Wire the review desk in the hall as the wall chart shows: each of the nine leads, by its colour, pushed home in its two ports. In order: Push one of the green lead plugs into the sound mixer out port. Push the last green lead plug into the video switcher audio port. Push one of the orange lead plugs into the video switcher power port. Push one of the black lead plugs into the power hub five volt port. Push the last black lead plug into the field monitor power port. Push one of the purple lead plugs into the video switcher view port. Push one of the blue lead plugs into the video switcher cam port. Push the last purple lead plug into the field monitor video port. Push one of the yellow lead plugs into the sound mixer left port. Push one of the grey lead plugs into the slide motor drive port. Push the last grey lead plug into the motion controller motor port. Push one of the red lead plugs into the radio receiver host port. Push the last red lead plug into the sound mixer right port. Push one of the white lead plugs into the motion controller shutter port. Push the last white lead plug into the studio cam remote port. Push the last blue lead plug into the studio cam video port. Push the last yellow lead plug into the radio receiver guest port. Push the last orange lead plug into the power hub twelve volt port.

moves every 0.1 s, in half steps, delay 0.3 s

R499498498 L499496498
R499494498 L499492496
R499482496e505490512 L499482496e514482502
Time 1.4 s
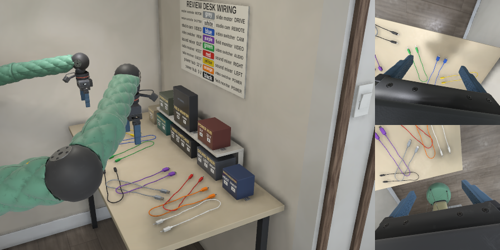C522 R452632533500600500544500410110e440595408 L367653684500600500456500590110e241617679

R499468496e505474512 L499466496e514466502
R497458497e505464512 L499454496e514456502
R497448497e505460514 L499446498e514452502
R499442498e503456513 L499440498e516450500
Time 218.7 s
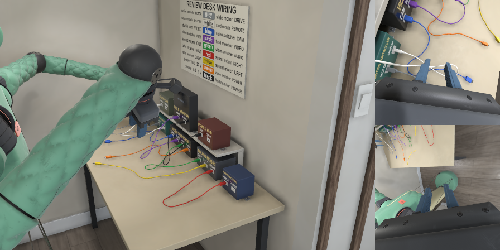C522 R470590451484585550551550431030e399613355 L423688729524585453410500456035e291607726

L435516470493576502500e533506501
L439508473493574504500
L442508476492574506500
L447514480490576508500
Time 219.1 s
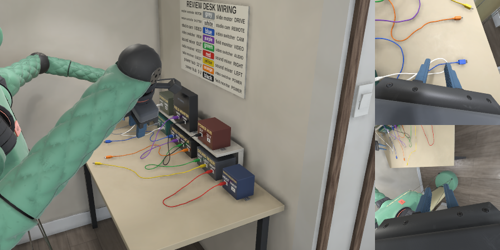C522 R470590451485585550551550431030e399613355 L410693722494585447401501512035e295608726

L457524489489576511500e565504499
L474534497490574514500e578504496
Re508494502 L492536506494568513500e587510492
L507536512496558514500
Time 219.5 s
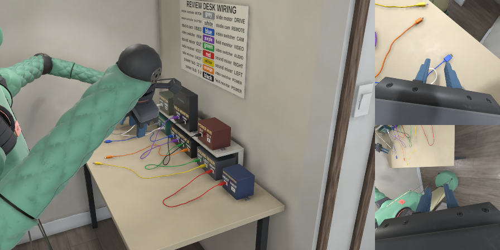C522 R470589451485585550551550431030e399613355 L398696717463580453423501564035e300609726

L513528514497544510500
L510518511498526506500
L504506507501514502500
hold
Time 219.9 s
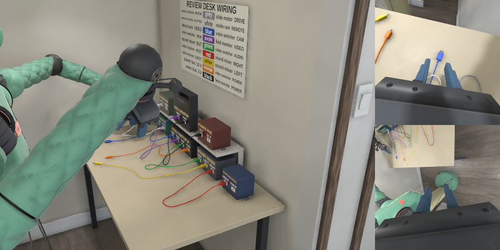C522 R470589451484585550551550431030e399612355 L395702717438574472459500591035e316611725

hold
hold
L486508496
L471518492
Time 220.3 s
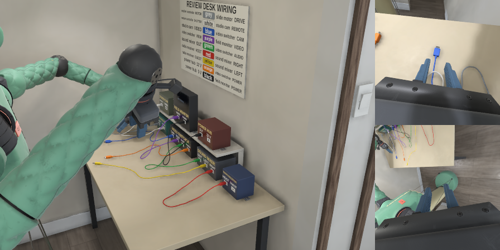C522 R470590451485585550551550431030e399613354 L397706719431570483476500597035e321612724

L449532489
L436542485
L440544484e472514503
L454540488e487510501
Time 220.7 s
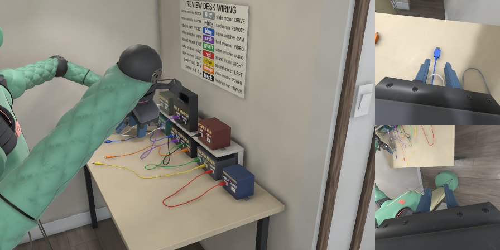C522 R470590451484585550551550431030e399613354 L395708718431571483476499597035e319612724

L475528493
L490516497498498499485
L496512499
L498508501
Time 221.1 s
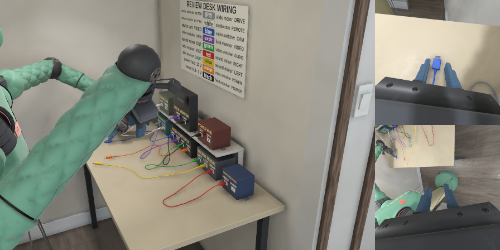C522 R469589451485585550551550431030e399613354 L383718715431571483476500597035e311615725

L498504501
hold
L498502499500500500490
L498502499500500500490
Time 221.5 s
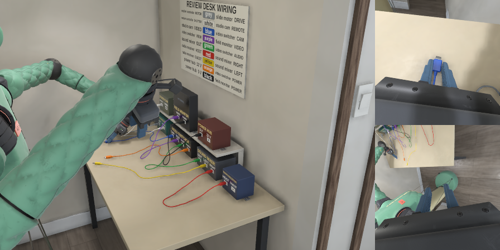C522 R470590451484585550551550431030e399612354 L382721715431571482475500597021e311616725

L498502499501500498490
hold
hold
L498488499
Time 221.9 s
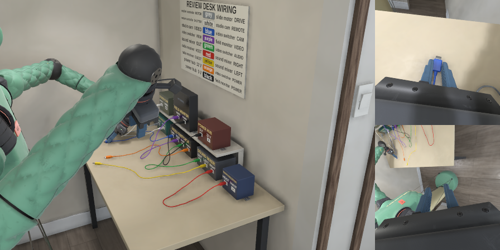C522 R470590451485585550551550431030e399612355 L382721715431570482475500597020e311616725

L500474500501494498500
L504452499501482496500
L511438499502468494500
L519430497504450493500e470480502
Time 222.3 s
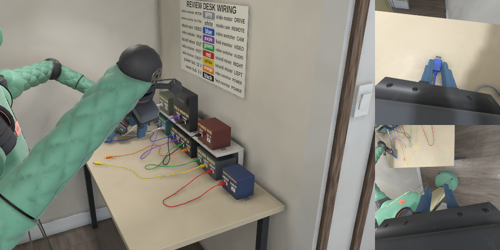C522 R470590451484585550551550431030e399612354 L382719715432571482475500597020e311616725

L528426497505436491500e462478502
L533426499507430489500e452482502
L533430499509426490500e446484500
L535430501508426492500
